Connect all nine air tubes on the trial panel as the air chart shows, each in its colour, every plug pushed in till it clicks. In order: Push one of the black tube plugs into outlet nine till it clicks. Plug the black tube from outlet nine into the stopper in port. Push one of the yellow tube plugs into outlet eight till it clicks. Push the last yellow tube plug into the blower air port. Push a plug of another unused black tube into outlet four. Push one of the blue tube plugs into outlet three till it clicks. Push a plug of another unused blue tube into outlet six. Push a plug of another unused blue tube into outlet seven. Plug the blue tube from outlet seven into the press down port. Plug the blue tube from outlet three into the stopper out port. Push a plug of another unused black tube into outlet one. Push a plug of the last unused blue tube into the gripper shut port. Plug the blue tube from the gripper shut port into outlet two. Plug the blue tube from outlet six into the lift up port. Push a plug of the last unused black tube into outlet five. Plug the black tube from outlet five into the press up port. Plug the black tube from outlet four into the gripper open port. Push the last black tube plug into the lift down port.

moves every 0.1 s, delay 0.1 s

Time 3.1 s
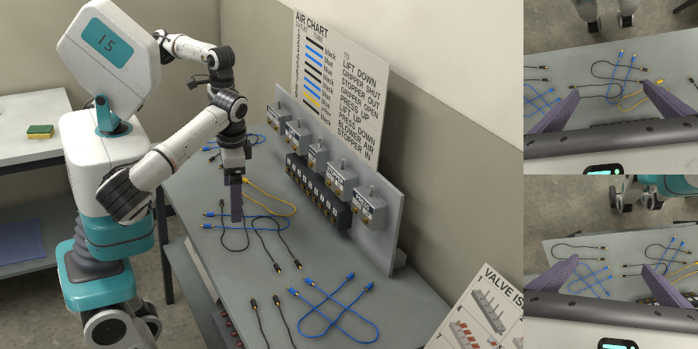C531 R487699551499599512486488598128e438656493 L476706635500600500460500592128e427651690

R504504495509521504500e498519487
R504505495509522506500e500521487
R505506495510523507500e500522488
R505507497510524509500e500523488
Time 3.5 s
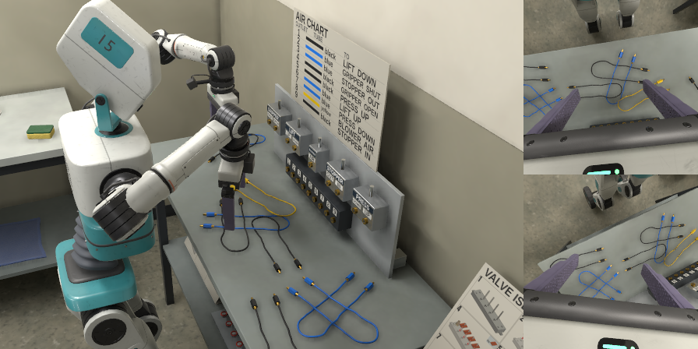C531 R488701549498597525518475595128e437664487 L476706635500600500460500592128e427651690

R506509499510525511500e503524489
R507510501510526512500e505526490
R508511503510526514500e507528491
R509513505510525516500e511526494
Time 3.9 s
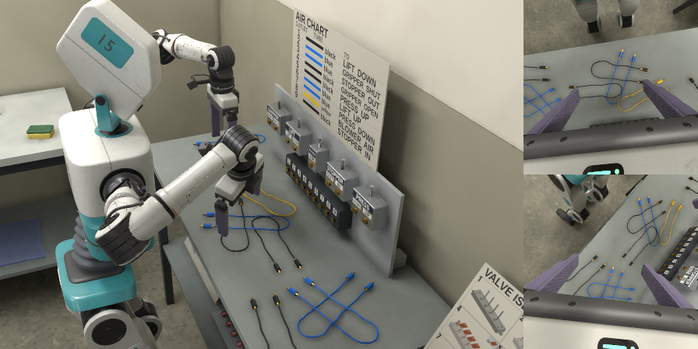C531 R491704549496591541557468576128e438675482 L476706635500600500460500592128e427651690

R511515507508525518500e515526496
R511517509506524520500e518526498
R512519512505524522500e520526500
R512521515503524523500e522526502
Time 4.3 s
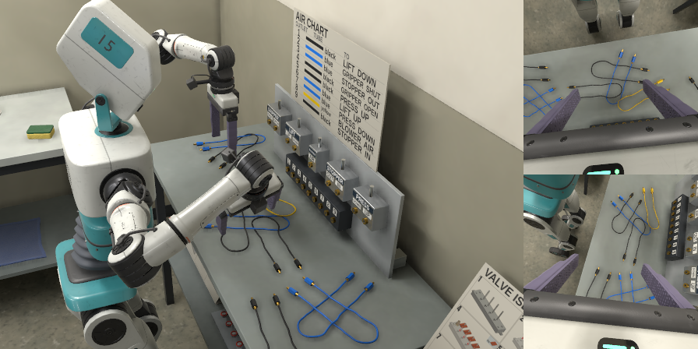C531 R496711552490583555587481545128e444687481 L476706635500600500460500592128e427651690

R512523517500523524500e526524505
R512524519498522525500e528521507
R512526522496522526500
R510526525493522526500
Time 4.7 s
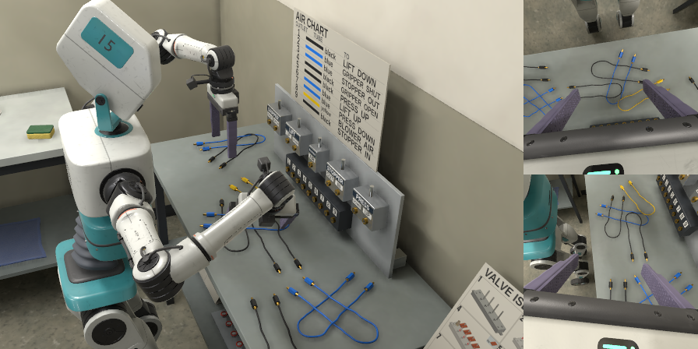C531 R501721559480577560598516511128e455698483 L476706635500600500460500592128e427651690

R509526526490521526500e530516516 Le500500500
R507527528488520525500e529512517
R506525529486520523500e528509519
R504526529484520521500e528506521
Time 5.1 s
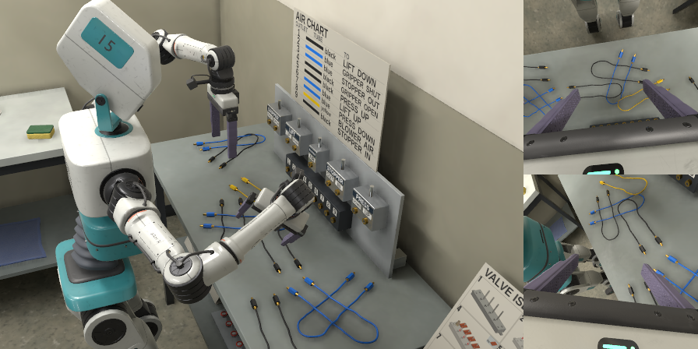C531 R504732571469576557582552476128e468705491 L476706635500600500460500592128e427651690

R504525529482520519500e527504523
R502524529480520518500e527501525
R501523527479521516500e526499527
R501522525477521513500e524498528
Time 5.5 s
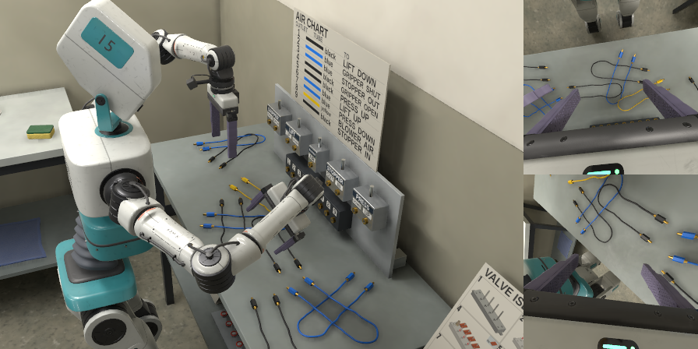C531 R505744584460580545552560439128e480707502 L476706635500600500460500591128e427651690

R501521523476521510500e522493528
R502520521476521507500e520489528
R503518518476521504500e519489530
R504517515476521501500e516488530 Le500499500
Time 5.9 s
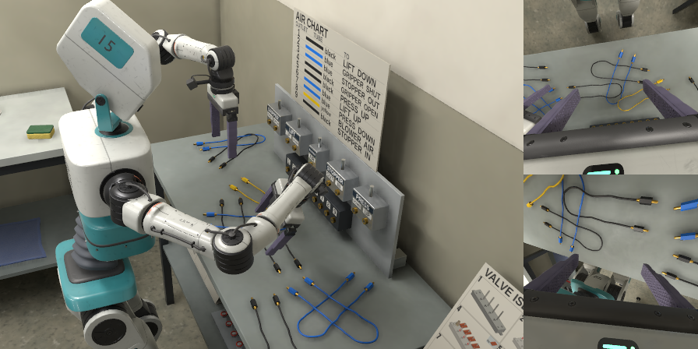C531 R506753594458587527519538409128e490704515 L476706635500600500460500592128e427651690

R505515512476522499500e514485530
R507513509477522496500e512485529
R509511506478521494500e509484527
R510510504479521492500e507481527
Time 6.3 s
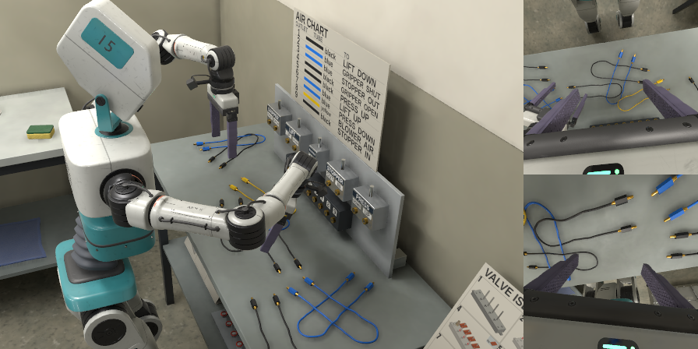C531 R508760599465594506487502401128e496698529 L476706635500600500460500592128e427651690

R512507503481521489500e505482525
R514504501482520487500e504484525
R514502499484520487500e502483523
R515501498486519486500e501483523
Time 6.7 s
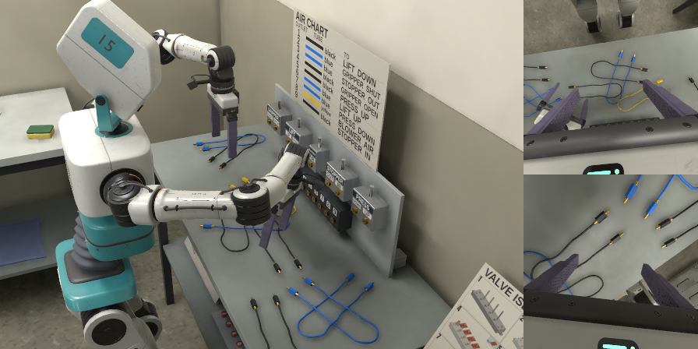C531 R513763601480597486455478413128e499691541 L476706635500600500460500592128e427651690

R516499497487517485500e499482521
R516496497488516485500e499485522
R517494497490515485500e498486519
R516494496492514486500e497486516
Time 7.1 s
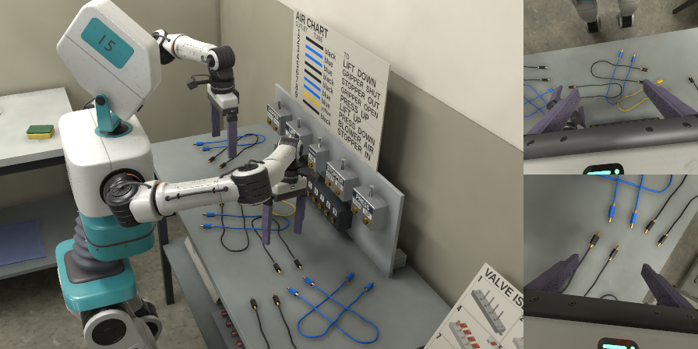C531 R520763600495595471429476434128e498684550 L476706635500600500460500592128e427651690

R515493496493512486500e497488515
R513493497494511487500e497490514
R512493497495510488500e497491512
R511493497496508490500e497492510
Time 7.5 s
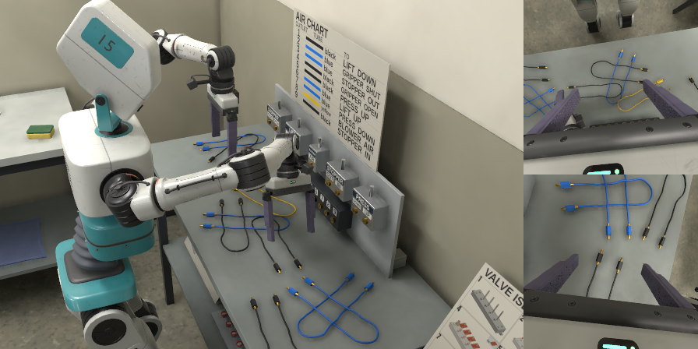C531 R526760598508591460414487452128e497678557 L476706635500600500460500592128e427651690

R509494497497506492500e497492508
R507495498498505493500
R505495499498504494500
R503497499499502496500
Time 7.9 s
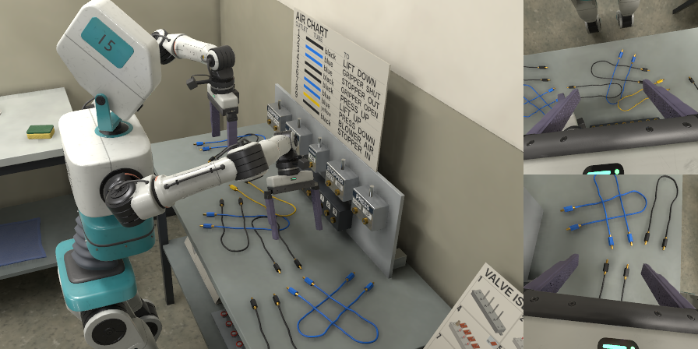C531 R531757597516588455408497461128e496675560 L476706635500600500460500592128e427651690

hold
R501500500
hold
hold
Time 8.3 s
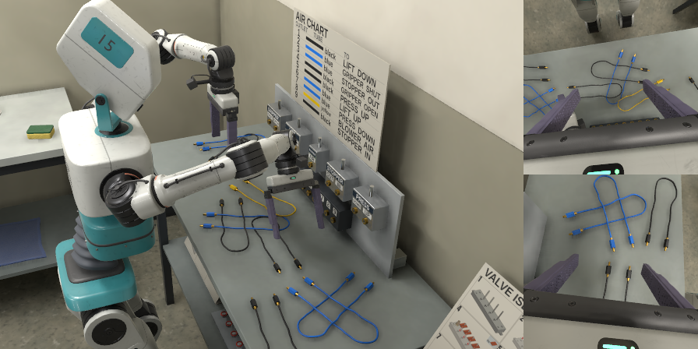C531 R531756597518587454407500463128e495674561 L476706635500600500460500592128e427651690

hold
R500509500500500500470 L499502507500496500500
R500519500500500500460 L498504515500491501490
R500529500499500500460 L498507526499484501500
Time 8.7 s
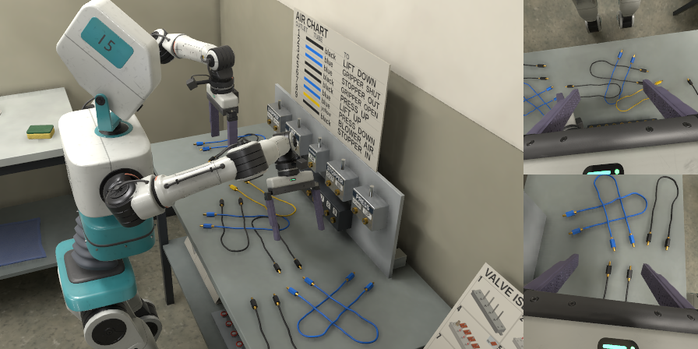C531 R532759597518587454407500463128e496675561 L475706637500600500456500590128e426651691

R501534500499500500460 L497510534499476502480
R501528500 L496510537498471502500
R500517500 L496509536498469502489e481501525
R500508500 L496508534498467502500e480500522
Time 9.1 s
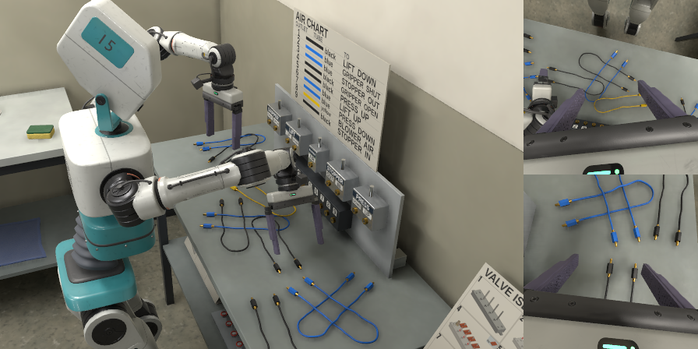C531 R532771597518586453407500463122e497682564 L474710651498600497426501567099e421652702

R500502500501500500460 L496508533498467502490e480501521
R500500500501500500460 L497508532498467501500
R500500500500500500475 L496508530498466501490
L497508529497465501500
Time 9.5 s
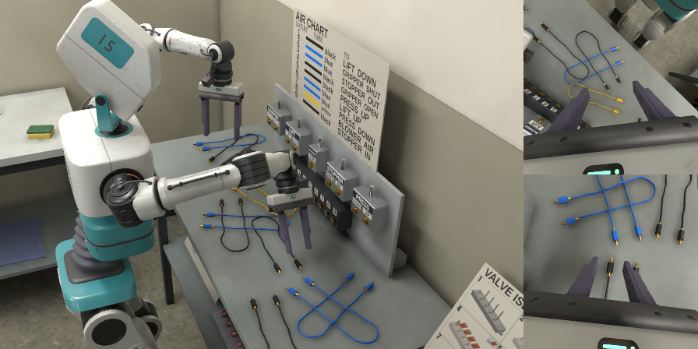C531 R532773597518587454407500463046e498683564 L472714665499600492402501522079e411653711

L497508529497465500491e477502517
L497508529497466500500e476501515
L497507528497466499492e476502514
L497507529498465499500e476502513
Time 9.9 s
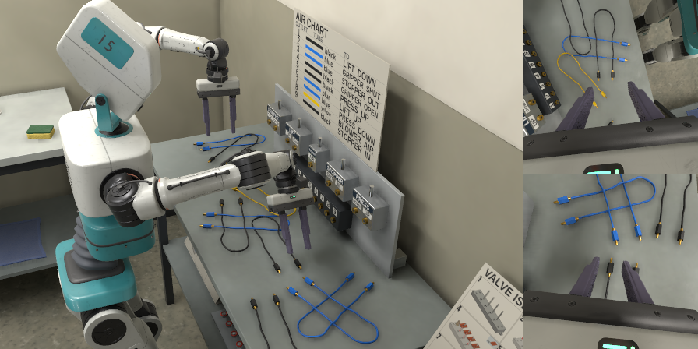C531 R532773597518587453407500463046e498683564 L470718678504599488405500469061e401654719

L497507529498465499493e476502511
L497507529498466498500e477504511
L497507529498466498494e479511515
L497508529498465498500e482517517
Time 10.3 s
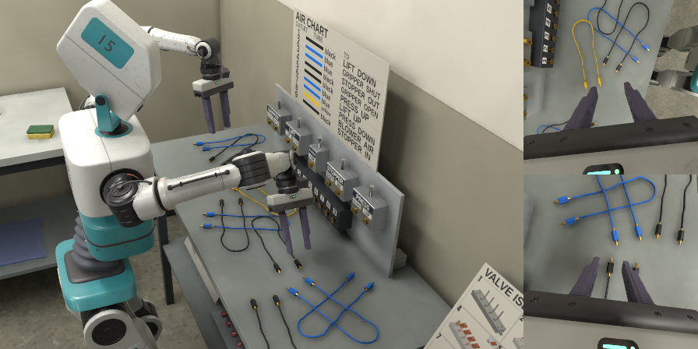C531 R532773597518587453407500463046e498683564 L468721691513599489433500425048e390655724

R500500500 L497508530499465498500e483517515
L497508531500466498500e484516513
L497508531500466497500e485515511
L497509532500466497500e486516510
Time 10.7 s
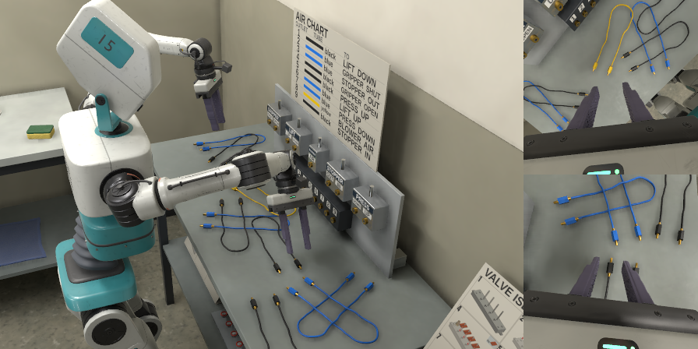C531 R532773597518587453407500463046e498683564 L466724704521598496480500402048e382663731

L496509534500467497497e488516509
L496509536500468498500e489513507
L496510537501470498500e492514507
L496509535502474498500e494513506
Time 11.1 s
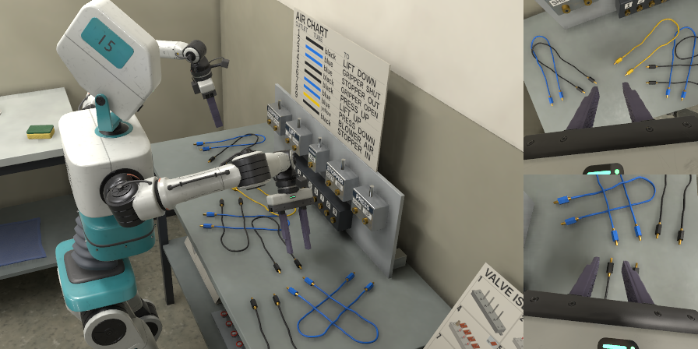C531 R532773597518587453407500463046e498683564 L464728719524597507529499404048e376670735

L497508531501480498500e494509504
L497506524501489499500
L498504516501496500500
L499503508
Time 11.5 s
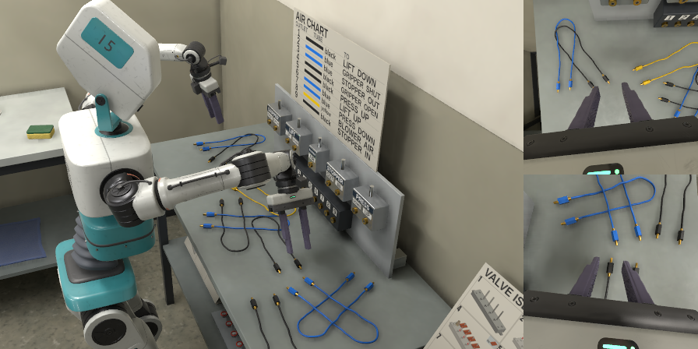C531 R532773597518587453407500463046e498683564 L463732731524596514552500414045e373674737

L500501502
L500500500500500500500
hold
R499501500500500500477
R499506500
R499513500500501500500
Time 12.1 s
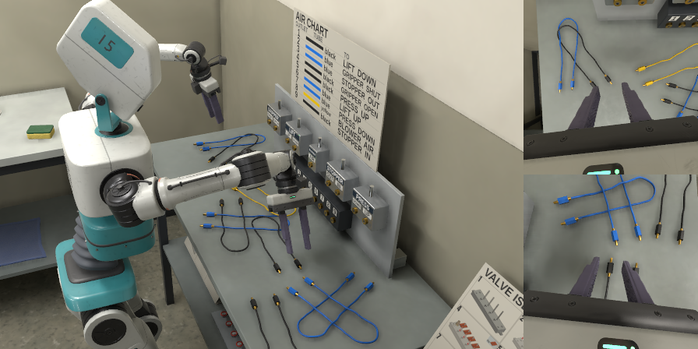C531 R532773597518587453407500463046e498683564 L462732733523596514552500415045e373675737

R499520500
R499524500500501500500
R500520501
R500513501
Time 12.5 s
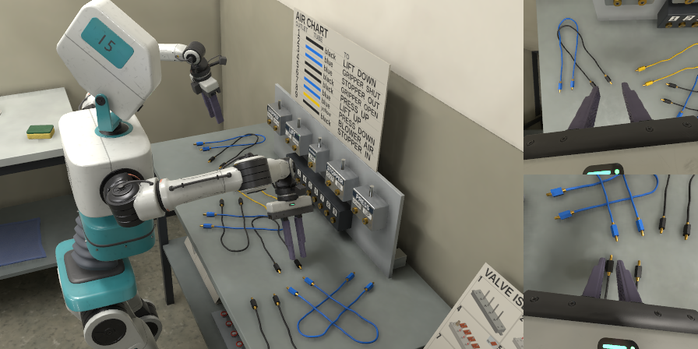C531 R531781597517586453406500465023e498688565 L462732733524596514552500415045e373675737

hold
R500501500
hold
R500500500500500500477
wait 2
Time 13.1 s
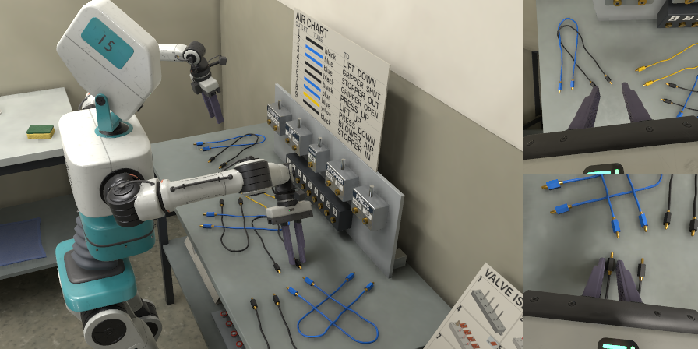C531 R531784597518586453406500465023e499690566 L462732733524596514552500415045e373675737

hold
hold
hold
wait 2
R500491500
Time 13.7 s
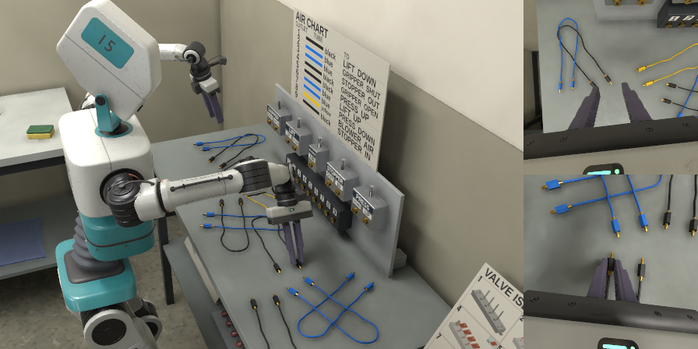C531 R531784597518586453406500465014e499690566 L462732733524596514552500415045e373675737

R500481500500499500500
R500471502500491500500
R501467504500481500500
R503468508500474500500
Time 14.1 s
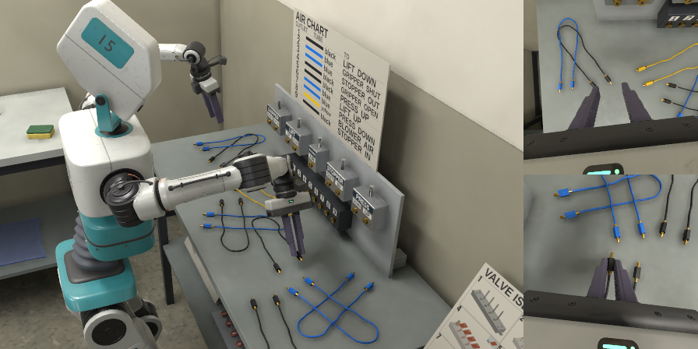C531 R531775598522587455410500456014e498685564 L462732733523596514552500415045e373675737

R504474512500471500500
R505480516499469500500
R506485519499468500500
R507491521500468500500
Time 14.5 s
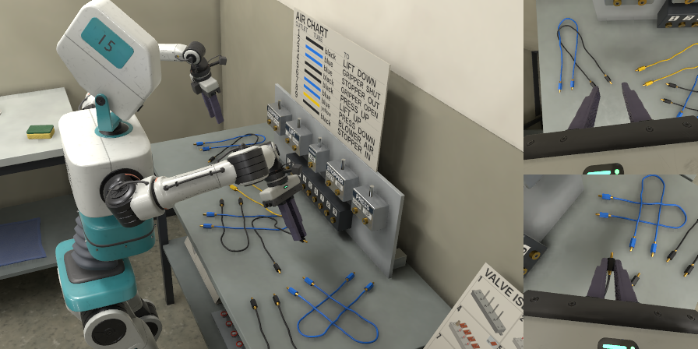C531 R533764604540586469439500421014e496676557 L462732733524596514552500415045e373675737

R507495523500467500500
R507498524500467500500
R508500525500468500500
R510502524501468500500e500503486
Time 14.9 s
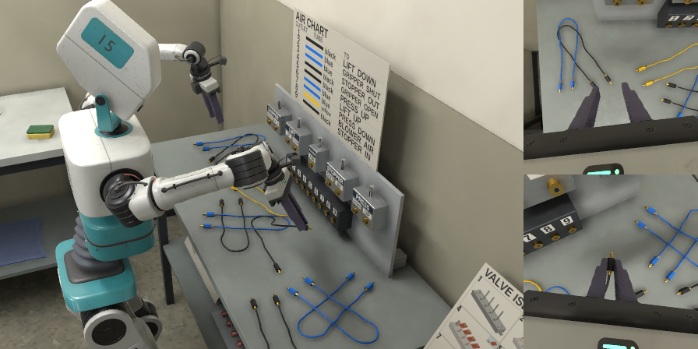C531 R536762614550586492484499401014e496674551 L462732733524596514552500415045e373675737

R512504524501468500500e500504486
R515508521500470500500
R520513517500474500500
R524514515501484500500
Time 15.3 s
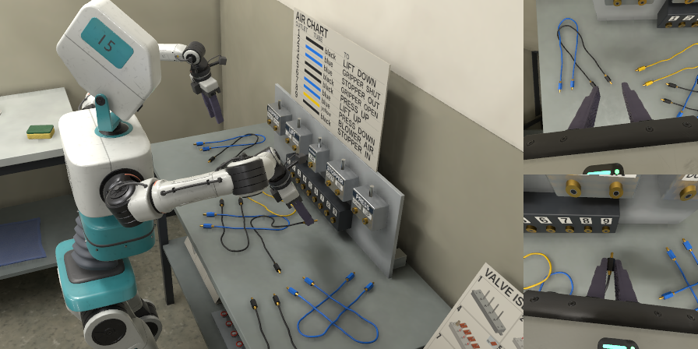C531 R541765624548586515530499405014e496677546 L462732733524596514552500415045e373675737

R525512512501493500500
R520506509
R513502505
R506500502
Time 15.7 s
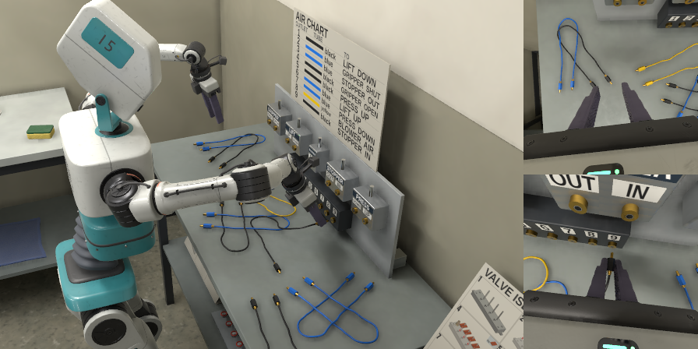C531 R551769629546586520540500408014e498683548 L462732733524596514552500415045e373675737

hold
hold
hold
R500501500
R500502500
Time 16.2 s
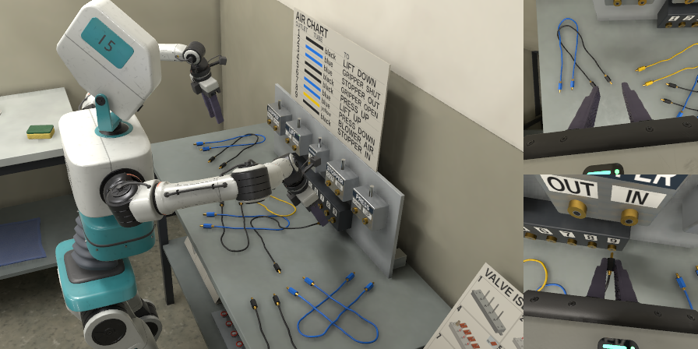C531 R552769629546586520540500408014e498683549 L462732733524596514552500415045e373675737

R501502501500499500500
R501501501
hold
R500500501
hold
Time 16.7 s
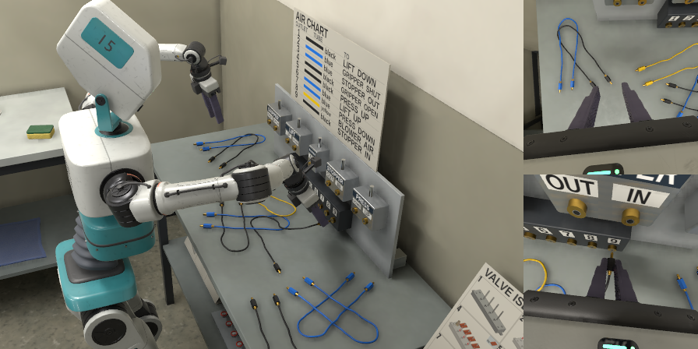C531 R552770630546586521541500409014e498684549 L462732733524596514552500415045e373675737

hold
R501500500
R502500501
R504500502
R506500503
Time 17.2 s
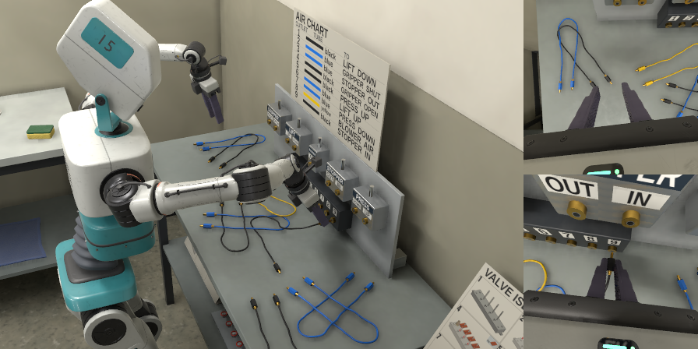C531 R553770630546586521541500409014e498684550 L462732733524596514552500415045e373675737

R507500503
R508500503
R510500504500500499500
R510500504
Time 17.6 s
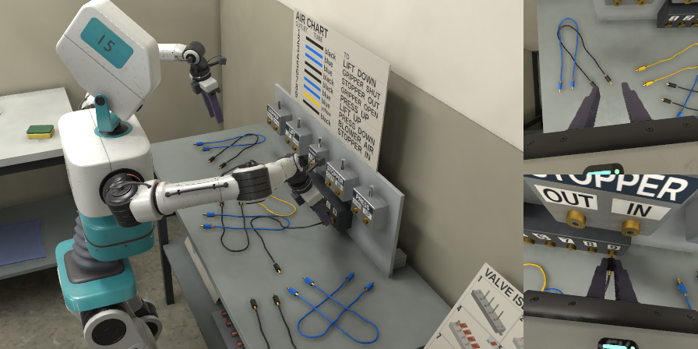C531 R555770631546587520541500409014e499685551 L462732733524596514552500415045e373675737

R511501504
R511501504
hold
Re500498504
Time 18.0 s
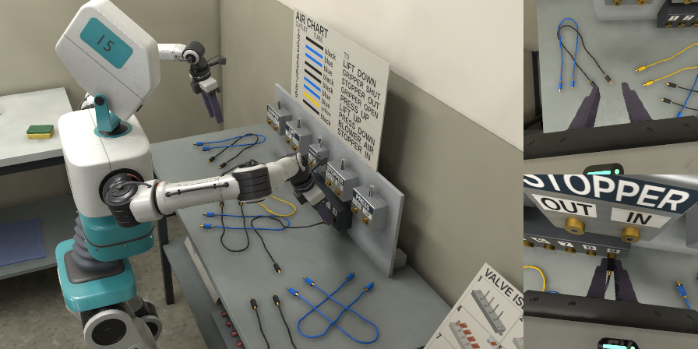C531 R556770632545587520541500409014e499686553 L462732732524596515552500415045e373675737

R503500501
R499500499
R498500499
R498500499
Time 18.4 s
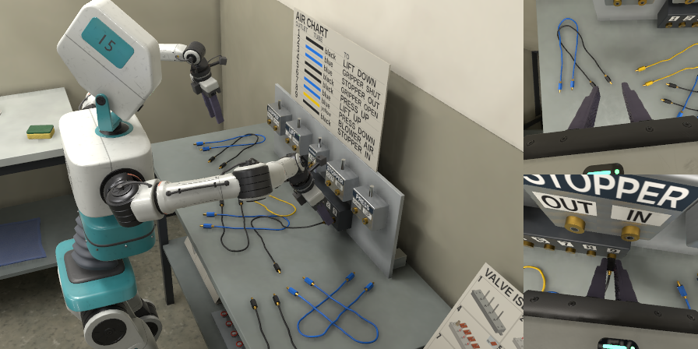C531 R556770632546586521541500409014e499684553 L463732733523596514552500415045e373675737

hold
hold
R500500500500500500500
hold
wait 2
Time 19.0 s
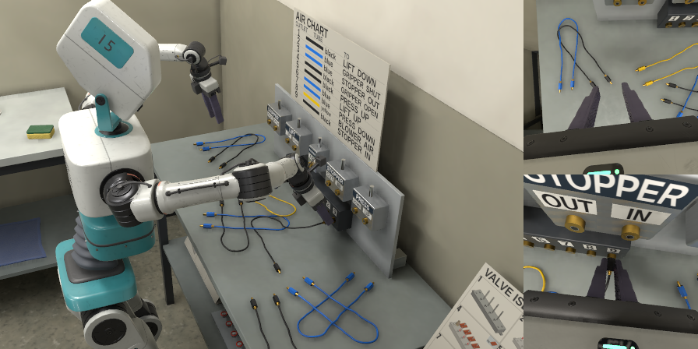C531 R556770632547586521541500409014e499684552 L462732733523596514552500415045e373675737

R499500499500500500511
hold
R498500499
hold
R498500499499500501500
hold
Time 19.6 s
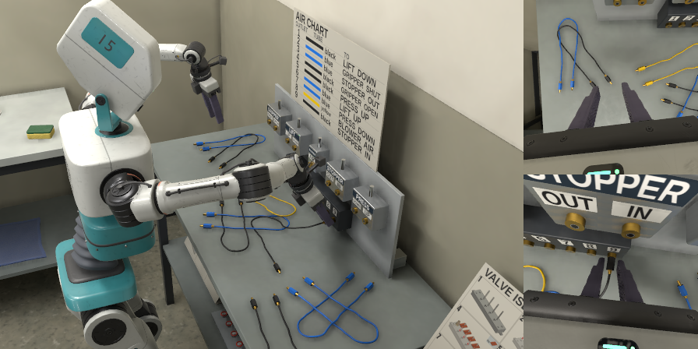C531 R555770631547586521541500409025e499684552 L462732733524596514552500415045e373675737

hold
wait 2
R501500500
R499497499
R494491498
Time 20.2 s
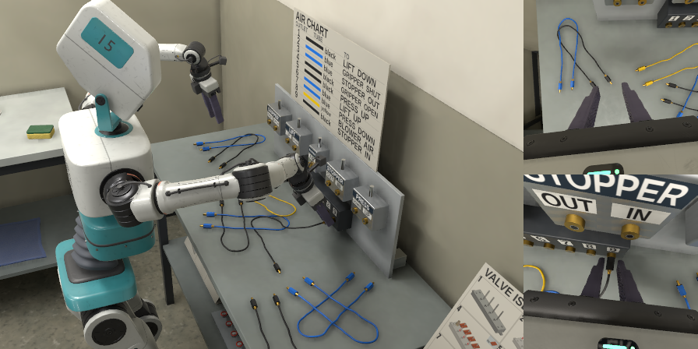C531 R556770631546586520541500409025e499684552 L462732733524596514552500415045e373675737

R486484493500502500500
R477480484500508500500
R471481477500515500500
R472489475500522500500
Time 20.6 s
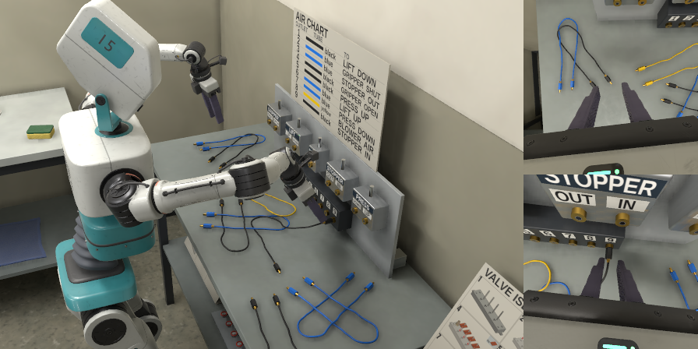C531 R548763626548586517533500406025e497680548 L462732733524596514552500415045e373675737

R475496476500528500500e496486507
R477501478500531501500e498490516
R478502479500532501505e499493519
R480503479499533500500
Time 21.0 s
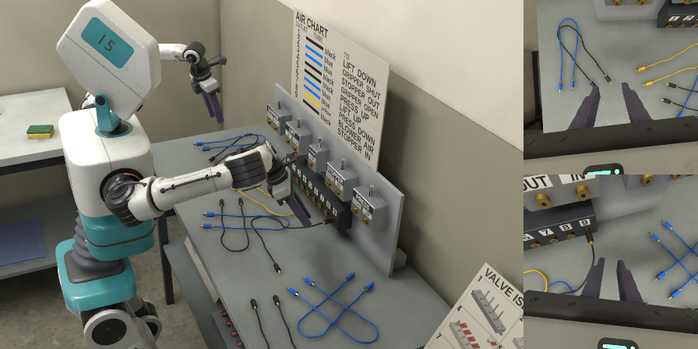C531 R537761616550586497492501400025e495674548 L462732733524596514552500415045e373675737

R480504480499533500513
R480505481500532501500
R481505480500532501508
R480506479500532501500
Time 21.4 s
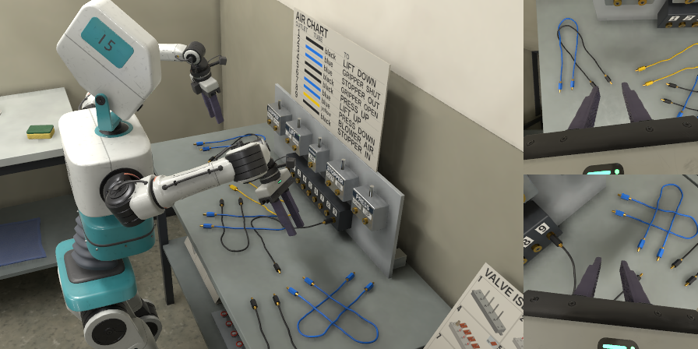C531 R529762607542586473446501416046e495673556 L462732733523596514552500415045e373675737

R479507480500531500500
R479508479500531500500e501503504
R479511478500528500500
R482514481500523500500
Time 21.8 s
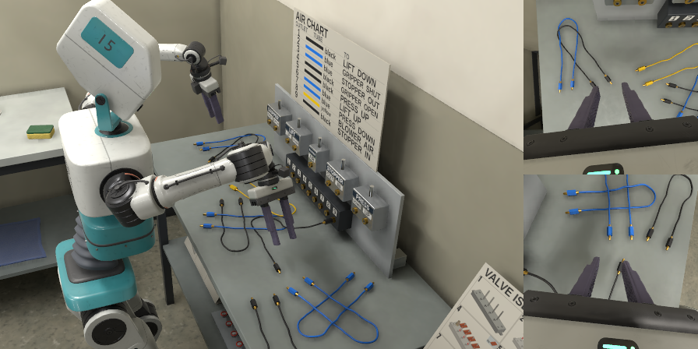C531 R520766597525587457413501450046e496675559 L462732733524596514552500415045e373675737

R486516486500517501500
R493514493500509501500
R497511498
R500506500
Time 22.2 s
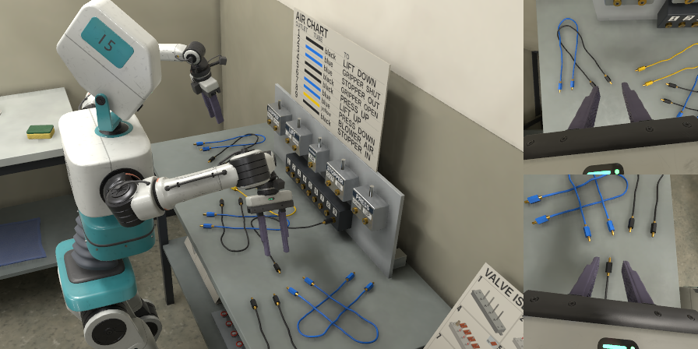C531 R515772592515587453405500469046e497679558 L462732733524596514552500415045e373675737

hold
hold
R500506500500500500477
R500513500500499500500
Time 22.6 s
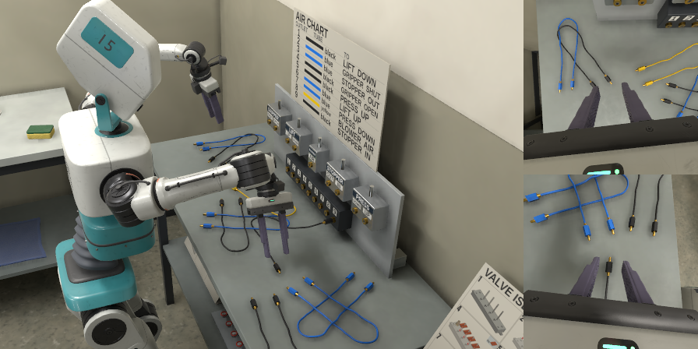C531 R515773592515587453405500469046e497680558 L462732733524596514552500415045e373675737

R500520500
R500524501500499499500
R500520500
R500512501500499500500
